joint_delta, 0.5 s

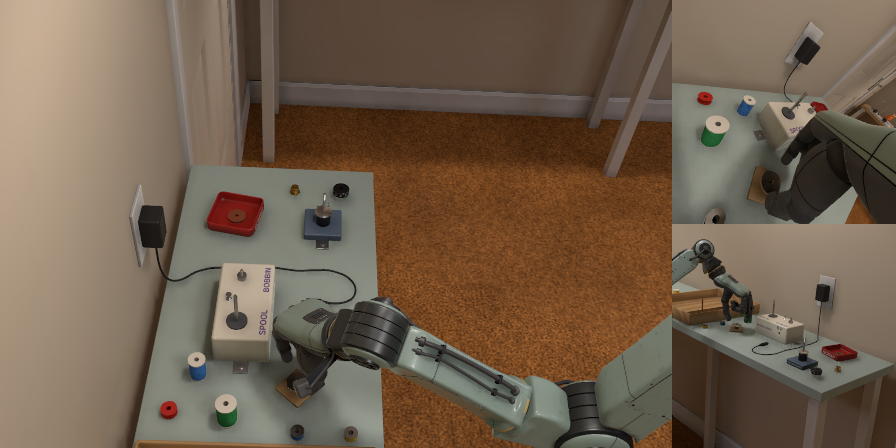R joints -21 13 109 -29 -94 40, 615 116 51, 4 -2 -100, 88 -46 4, 27, tips 19 24 149, 20 88 150, 8 52 90, -13 49 80. Torso joints 597. Camera 303 714 1051, 29 -64 -71, -89 -45 5

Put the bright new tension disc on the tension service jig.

R496488476499530520493t500506500i500494500m500500500r500500501
